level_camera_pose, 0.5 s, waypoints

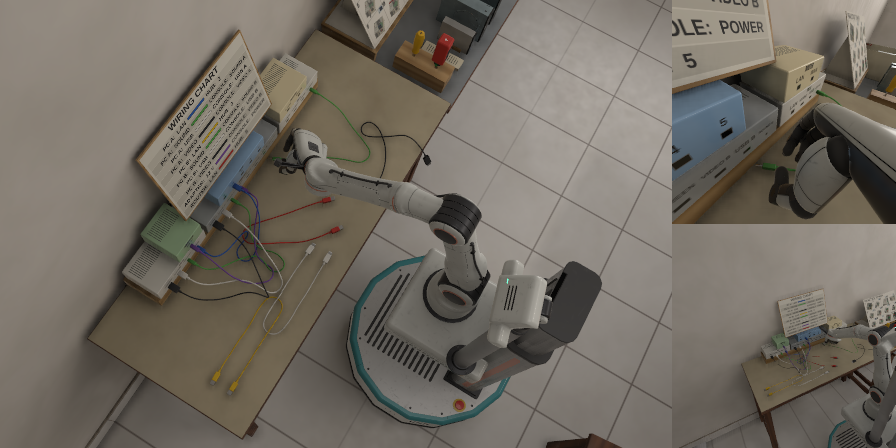R -50 1942 893, -45 89 9, 19 0 98, 9, tips 24 44 154, 25 88 157, 9 61 104, -14 57 93, -31 55 84. Base. Camera 1973, 5 94 33, 100 -6 0
R488986473455589509519500598009t500500500i500500500m500500500r500500500l500500500 B500500500

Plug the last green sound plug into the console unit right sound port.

R485988474456589509521500598010t500500501m501500499r500500499
